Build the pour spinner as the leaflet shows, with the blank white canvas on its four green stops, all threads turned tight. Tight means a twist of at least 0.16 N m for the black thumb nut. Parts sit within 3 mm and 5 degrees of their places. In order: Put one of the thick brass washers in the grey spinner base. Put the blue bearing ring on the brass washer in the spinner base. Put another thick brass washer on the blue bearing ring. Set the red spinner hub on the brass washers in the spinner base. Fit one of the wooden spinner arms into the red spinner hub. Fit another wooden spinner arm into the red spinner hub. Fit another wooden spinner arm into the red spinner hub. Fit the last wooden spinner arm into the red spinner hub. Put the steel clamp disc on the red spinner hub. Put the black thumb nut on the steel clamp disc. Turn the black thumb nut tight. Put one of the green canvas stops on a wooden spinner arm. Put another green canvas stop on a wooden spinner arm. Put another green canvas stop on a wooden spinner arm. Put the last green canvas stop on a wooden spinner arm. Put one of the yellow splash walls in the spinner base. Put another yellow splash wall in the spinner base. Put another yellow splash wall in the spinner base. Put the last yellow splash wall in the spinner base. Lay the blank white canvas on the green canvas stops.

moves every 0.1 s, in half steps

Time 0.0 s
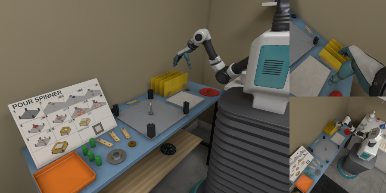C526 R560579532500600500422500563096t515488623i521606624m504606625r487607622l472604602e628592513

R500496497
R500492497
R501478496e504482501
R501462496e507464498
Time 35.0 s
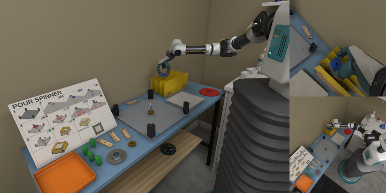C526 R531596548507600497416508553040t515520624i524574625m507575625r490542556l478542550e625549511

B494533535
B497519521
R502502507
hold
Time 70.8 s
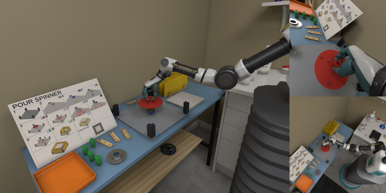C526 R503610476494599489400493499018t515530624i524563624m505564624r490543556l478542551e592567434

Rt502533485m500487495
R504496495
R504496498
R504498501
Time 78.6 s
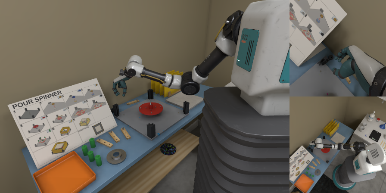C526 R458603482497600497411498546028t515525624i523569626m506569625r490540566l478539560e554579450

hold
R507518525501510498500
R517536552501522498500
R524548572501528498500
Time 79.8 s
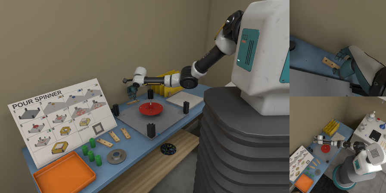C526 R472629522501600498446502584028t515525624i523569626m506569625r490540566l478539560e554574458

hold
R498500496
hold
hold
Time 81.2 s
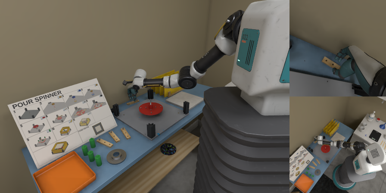C526 R471633522501600499447501585028t515525624i523569626m506569625r490540566l478539560e552573457

R500528497
R500516497
hold
hold
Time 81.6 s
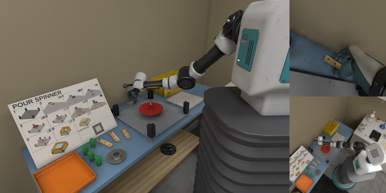C526 R471637522500600499447501585028t515525624i523569625m506569625r490540566l478539560e550573456

Rt500504501i500495500m500495500
hold
Rt500504500i500494500m500495500
Rt500506500i500494500m500495500
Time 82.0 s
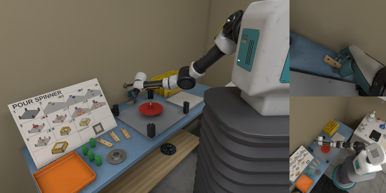C526 R471637522500600499447501585022t515528625i524566626m506565625r490540566l478539560e550573456

Ri500494500m500495500
Rt501500500m500499500
Rt501506498i499496498m500498498r500500499l501500499
Rt501511496i499495497m500496497r500500497l501500497
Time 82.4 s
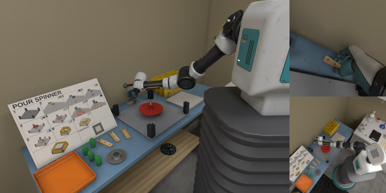C526 R471637522500600499447501585019t515528625i524562626m506563626r490540566l478539560e550573456

Rt501516495i499494497m500494497
Rt501514496r500500497
Rr500500497l501500497
Rr500500497
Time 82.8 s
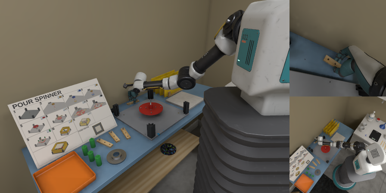C526 R472637522500600499447501585017t515530624i524563625m507563625r490540563l479539557e550573456

Rr500500497
R499498494r500500497l500500498
R499488494
R502474494r500501497l500500498
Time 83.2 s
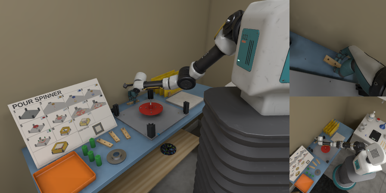C526 R472637521501600499447501585017t515530624i524563625m507563625r490540559l479539554e551574456

R513456485500504500500
R531446468500510500500
R550450448500516500500r499501499l500501499
R563458434500522500500
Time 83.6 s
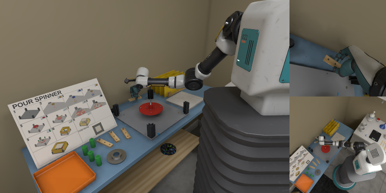C526 R478626516500600499453501588017t515530624i524563625m507563625r490541557l479539552e563577459

R566468429500524497500
R566470429500524497500m499494498r500501499l500501499
R567470428498524499500
R569470426498524499500
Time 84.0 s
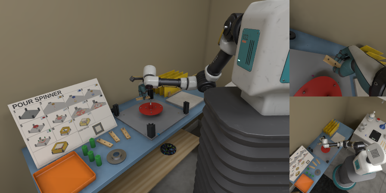C526 R493619502500600499469500595017t515530624i524563625m506563625r490542556l478541551e578581459

R567470428498524499500
R565470428500524497500
R563470427500524497500
R563474427498522499500
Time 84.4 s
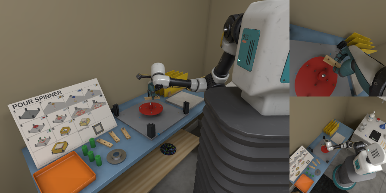C526 R508612487500600499486501599017t515530624i524563625m506563625r490542556l478541551e588584455

R559490432498522499500
R551508441498520499500
R531536458500512497500
R514554478501506498500
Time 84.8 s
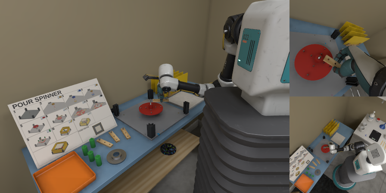C526 R519613476500600498499502600017t515530624i524563625m506563625r490542556l478541551e595589444

R501542491
hold
R495502496
hold
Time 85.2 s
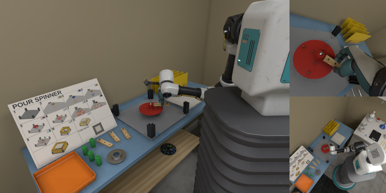C526 R520619475500600499500501600017t515530624i524563625m506563625r490542556l478541551e596590441

R495502496
R493506500501498496500
R493512502502496494500
R493516502
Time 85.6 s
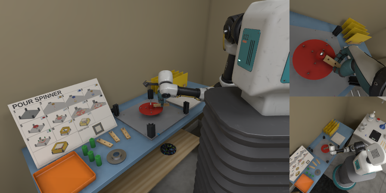C526 R520620476503600499498501600017t515530624i524563625m506563625r490542556l478541551e595590441

R496518499
R497518498501500498500
R498516496
hold
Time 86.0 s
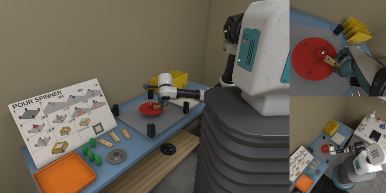C526 R520623476503600500498500600017t515530624i524563625m506563625r490542556l478541551e595590440

hold
R498504496
hold
Rt501510497i499495499m500495498r500501500l500501500
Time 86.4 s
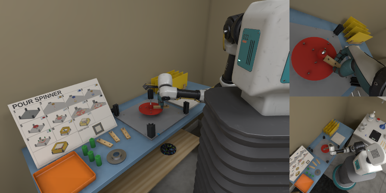C526 R520623476503600500498500600017t515530624i524563625m506563625r490542556l478541551e595590440

Rt500503500i500498500m500498500l500501500
Rt500499500i500501500m500501500r500499500l500499500
Rt500497500i500504500m500503500r500499500l500499500
Rt500496500i500505500m500505500
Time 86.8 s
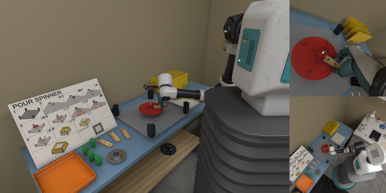C526 R520624476503600500498500600021t515528625i524564625m506564625r490542556l478541551e596590440

Rt500497500m500504500
R495502496t500497500i500504500
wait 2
Ri500502501
R495496496t500499500i500502501
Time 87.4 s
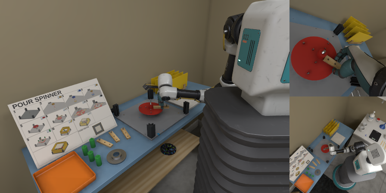C526 R520624476503600500498500600028t515525624i524568625m506568625r490542556l478541551e595591439

R494464495502498501500
R490432493502496501500
R477424484500484500500t500501500m500501500r500499502l501499502
R462436470500470500500i500499500r500499506l501499505
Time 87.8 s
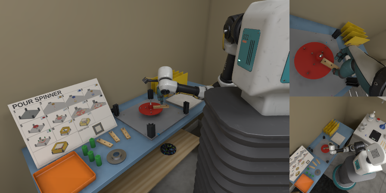C526 R518612475503600500493500600029t515524624i524569626m506568625r490541557l478541551e592590442

R454462464500462500500r500499505l501499504
R450484463500460500500
R452496465502460501500r500500502l500500502
R452502465502460501500t500499500r500500502
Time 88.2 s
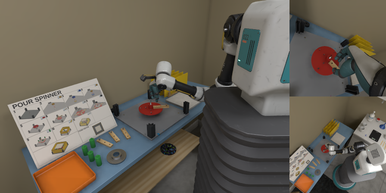C526 R509607469503600501465500594028t515525624i524568626m506569625r490540562l478539556e587592436

R453514466499460502500
R454526469499462502500r500500502l500500502
R464548474502470501500r500500502
R475564480500478500500r500500502
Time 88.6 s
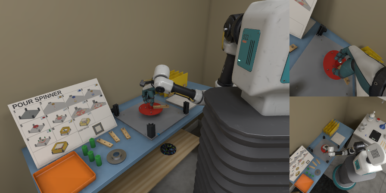C526 R500612463502600501442500581029t515524624i524568626m506569625r490540564l478539558e586594430

R488546489r500500502l501500501
R494518495l501500501
R497504498
hold
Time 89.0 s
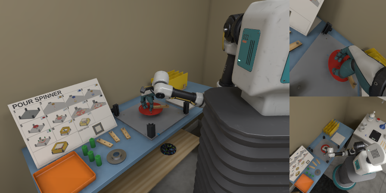C526 R499618462502600501438500579029t515524624i524568626m506569625r490540566l479539559e587594428

Ri500501500
Rt500496501i499506501m500496498
Rt500485502i497518502m499483486
Rt500473501i496529500m499476469
Rt501470498i496530497m500479459
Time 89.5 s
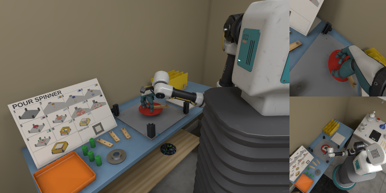C526 R499618462502600501438500579043t514511626i521586628m505552611r490540566l479539559e587594428

Rt501477497i494520496m501492467
Rm501499479
hold
hold
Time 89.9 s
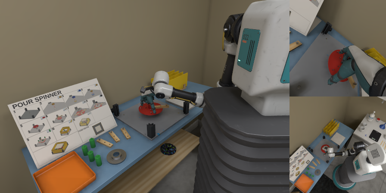C526 R499618462502600501438500579071t515489623i516606624m506544576r490540566l479539559e587594428

Rt500499500
hold
hold
R482504487502486501500t500506502i500490502
R468510476502472501500t500514502i500483500
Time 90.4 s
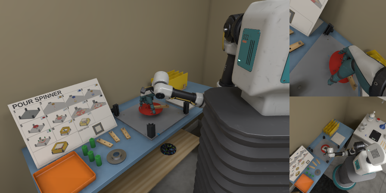C526 R497619461501600502433500574067t515490624i515600625m506544575r490540566l479539559e587594428

R458514469500466500500t500513501i500484497
R456514468500464500500t500511500i500488491
R455514467499462502500i501488484
R455514467499460502500i501489486
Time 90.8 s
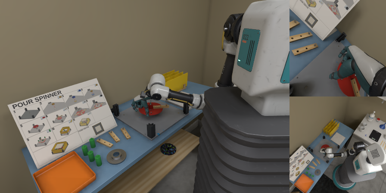C526 R488622455501600501416500554042t516504626i516579613m506544575r490540566l479539559e583594426

R454514469500460500500t500500497i501490491
R454514469500462500500t500504494i501492498
R454514469499462502500t500510486i500495500
R455514467499460502500t500511483i500497500
